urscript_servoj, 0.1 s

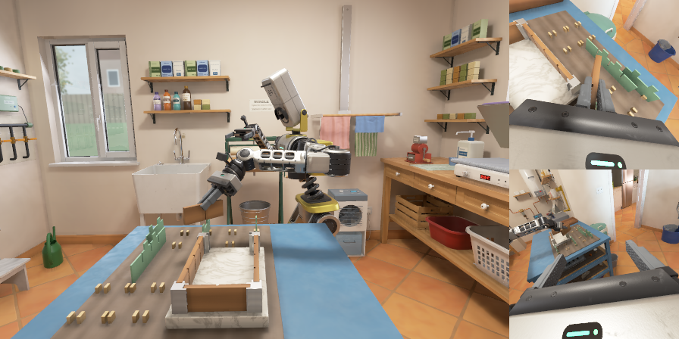R joints -3 66 42 143 -67 51 -5, 328 -182 323, 56 81 -17, 82 -57 0, 110. L joints 98 93 -96 113 -136 61 64, 473 531 157, 69 43 -59, 53 -85 0, 11. Torso joints 378. Base. Camera 415 1352 403, -12 -98 -17, -99 12 -2
servoj([-0.0567, 1.1573, 0.7309, 2.5001, -1.1647, 0.8948, -0.0883]) # right
rq_move(0) # right
servoj([1.7030, 1.6273, -1.6691, 1.9739, -2.3764, 1.0729, 1.1130]) # left
rq_move(229) # left
set_torso([0.378])
set_base([0.000, 0.000, 0.0000])

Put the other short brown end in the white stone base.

servoj([-0.0520, 1.1653, 0.7322, 2.4981, -1.1618, 0.8930, -0.0825]) # right
servoj([1.7356, 1.7564, -1.6753, 1.9472, -2.1850, 0.8860, 0.7821]) # left
rq_move(254) # left
set_torso([0.376])
set_base([0.000, 0.000, 0.0003])
